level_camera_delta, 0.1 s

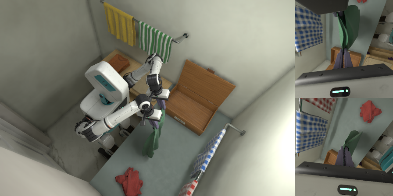R 97 982 389, 33 94 -12, -88 35 32, 4. L 146 984 519, 32 94 -12, -88 34 32, 5. Base. Camera 2303, 4 86 51, 100 -5 0

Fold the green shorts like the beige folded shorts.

R519500484499502498497 L523500482499502498495 B500500500
